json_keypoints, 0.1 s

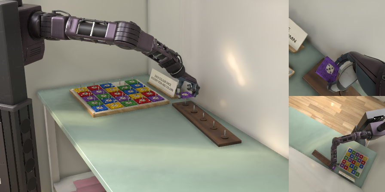R 383 -596 62, 0 0 -100, 76 -65 0, 55, tips 12 5 104, 20 72 105, 5 73 105, -9 35 50, -18 34 45. Base. Camera -1325 -1217 717, 85 41 -34, 43 -90 -1
{"arm": {"points": [383.1, -596.1, 181.5, 354.8, -571.8, 61.6, 411.5, -620.2, 61.5], "thumb": [12.0, 5.5, 104.3], "index": [20.0, 72.4, 105.3], "middle": [5.1, 72.9, 105.4], "ring": [-8.7, 34.9, 49.7], "little": [-17.9, 34.4, 45.4]}, "base": [0.0, 0.0, 0.000]}

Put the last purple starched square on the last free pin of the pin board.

{"arm": {"points": [392.1, -571.5, 194.5, 367.6, -554.0, 74.5, 416.9, -588.4, 74.5], "thumb": [12.4, 12.7, 104.3], "index": [19.8, 68.5, 105.3], "middle": [5.1, 69.7, 105.3], "ring": [-8.9, 35.0, 49.3], "little": [-17.4, 34.4, 45.4]}}
